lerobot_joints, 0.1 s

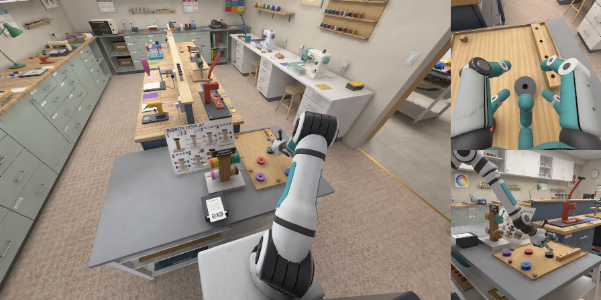R joints 38 51 95 119 24 4, 689 -377 78, 75 -13 -64, -61 -49 -62, 60, tips 0 -53 147, 50 -17 147, 24 33 147, 13 -17 94, -38 -12 147. Torso joints 675. Base. Camera 20 162 844, 67 -20 -71, -28 -96 0
{"j1.pos": 38.1, "j2.pos": 50.8, "j3.pos": 95.1, "j4.pos": 118.7, "j5.pos": 24.4, "j6.pos": 3.9, "grip.pos": 38, "thumb_x.pos": 0.0, "thumb_y.pos": -53.0, "thumb_z.pos": 146.9, "index_x.pos": 50.3, "index_y.pos": -16.6, "index_z.pos": 146.6, "middle_x.pos": 23.6, "middle_y.pos": 32.8, "middle_z.pos": 146.8, "ring_x.pos": 12.5, "ring_y.pos": -17.0, "ring_z.pos": 93.6, "little_x.pos": -38.4, "little_y.pos": -12.3, "little_z.pos": 146.6, "t1.pos": 675.3, "forward.pos": 0.0, "left.pos": 0.0, "turn_left.pos": 0.0}

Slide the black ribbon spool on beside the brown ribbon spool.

{"j1.pos": 37.5, "j2.pos": 53.0, "j3.pos": 92.4, "j4.pos": 118.4, "j5.pos": 24.1, "j6.pos": 4.5, "grip.pos": 38, "thumb_x.pos": 0.0, "thumb_y.pos": -53.4, "thumb_z.pos": 147.1, "index_x.pos": 50.6, "index_y.pos": -16.6, "index_z.pos": 146.6, "middle_x.pos": 23.7, "middle_y.pos": 32.9, "middle_z.pos": 146.7, "ring_x.pos": 12.6, "ring_y.pos": -17.0, "ring_z.pos": 93.3, "little_x.pos": -38.4, "little_y.pos": -12.4, "little_z.pos": 146.6, "t1.pos": 675.2, "forward.pos": 0.0, "left.pos": 0.1, "turn_left.pos": 0.0}
